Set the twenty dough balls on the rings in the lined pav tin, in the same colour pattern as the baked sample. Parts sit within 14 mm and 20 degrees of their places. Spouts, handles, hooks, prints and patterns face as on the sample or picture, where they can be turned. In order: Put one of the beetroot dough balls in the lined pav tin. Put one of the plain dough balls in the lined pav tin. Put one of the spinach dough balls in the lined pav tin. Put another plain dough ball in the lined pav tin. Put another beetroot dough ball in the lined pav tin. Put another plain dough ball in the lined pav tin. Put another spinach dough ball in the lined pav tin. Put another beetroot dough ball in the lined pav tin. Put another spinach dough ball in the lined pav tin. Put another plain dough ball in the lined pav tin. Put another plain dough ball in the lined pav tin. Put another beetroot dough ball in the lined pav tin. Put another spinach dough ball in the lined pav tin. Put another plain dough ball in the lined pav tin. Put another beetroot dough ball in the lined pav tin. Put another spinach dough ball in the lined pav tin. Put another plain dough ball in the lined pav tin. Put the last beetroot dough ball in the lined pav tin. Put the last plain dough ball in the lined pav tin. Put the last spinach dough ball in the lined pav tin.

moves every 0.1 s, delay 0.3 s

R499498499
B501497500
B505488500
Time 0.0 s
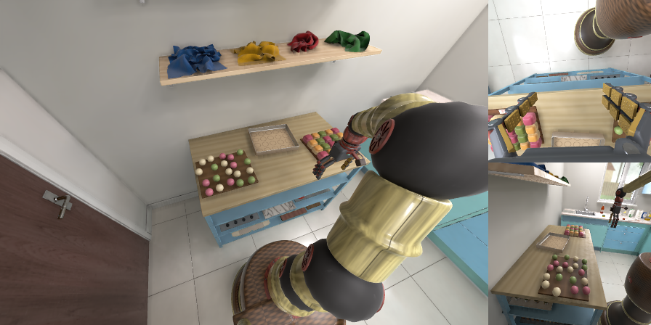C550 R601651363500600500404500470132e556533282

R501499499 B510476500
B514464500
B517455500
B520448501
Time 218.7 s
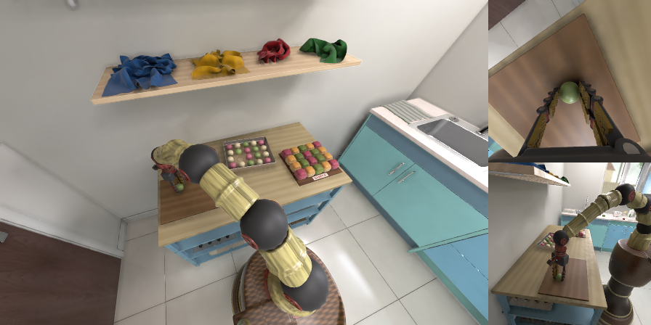C550 R405709377501600500516500599043e474584319

R529475518500488500500
R541486527500483500500
R547494531500481500500
R548497531500481500500
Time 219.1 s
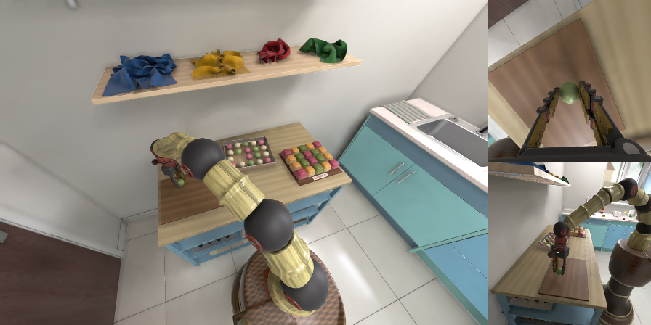C550 R409697381500600500509500600042e478578318

R548497530500481500500
R548498529500481500500
R548498529500481500500
R548498530500481499500
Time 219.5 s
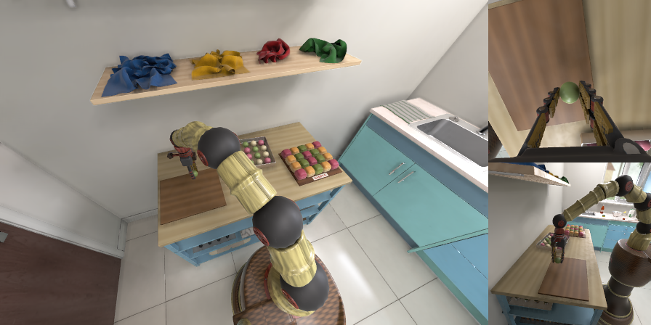C550 R429695394499600500480500598042e487574323

R547498531501481499500
R547498530501481500500
R548497530500481500500
R548498530500481500500
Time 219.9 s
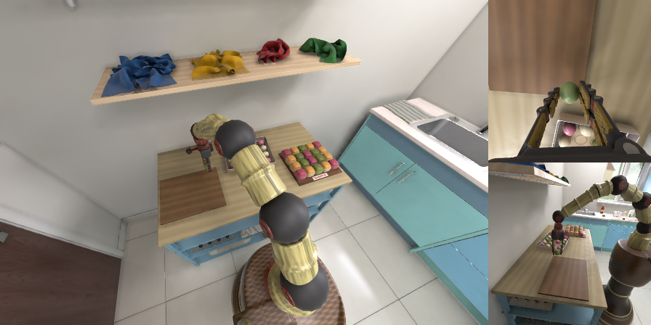C550 R449695407500600499453500588042e497573330

R547499530501481500500
R547500530501481499500
R547500530501481499500
R546503529500481500500
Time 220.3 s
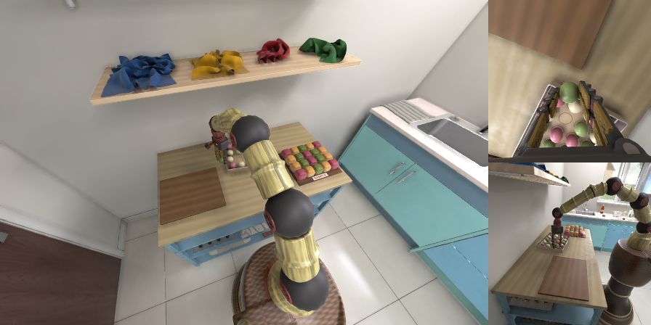C550 R470696421499600499430500571042e507574337

R538506523500484500500
R528509516501488500500
R514507508501493500500
R505503502
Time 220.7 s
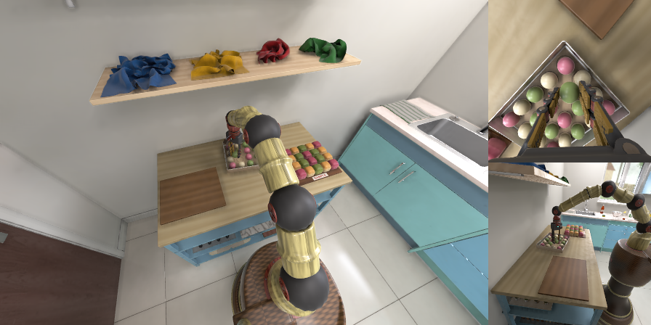C550 R489697434499600499412500548042e516579344

R500499500501500499500
hold
hold
hold
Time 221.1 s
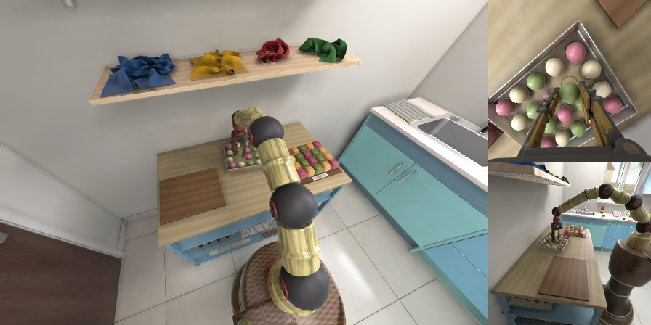C550 R494700438499600500409500540042e520582347

R502507499
R502515498
R501519498
R501517499
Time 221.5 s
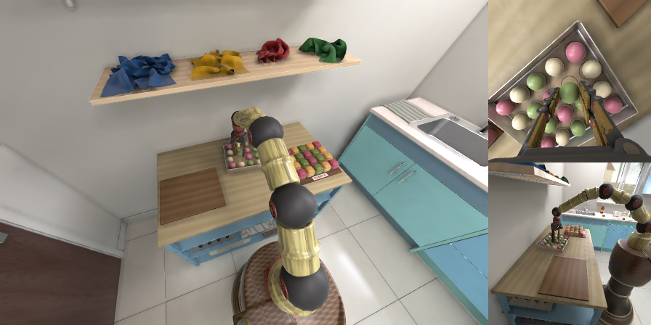C550 R494701438500600500409500541042e519582347

R501512498
R501506498500500500508
hold
hold
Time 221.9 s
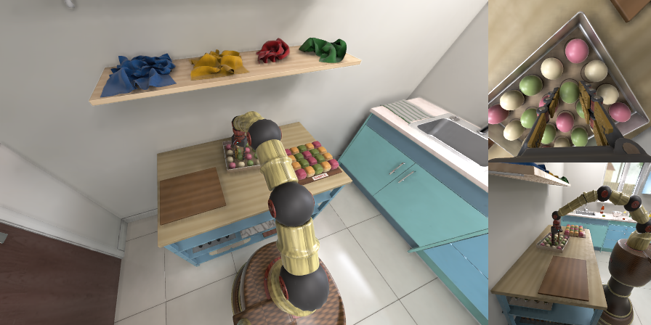C550 R495709438500600500409500541042e519586349

R501498499
hold
hold
hold
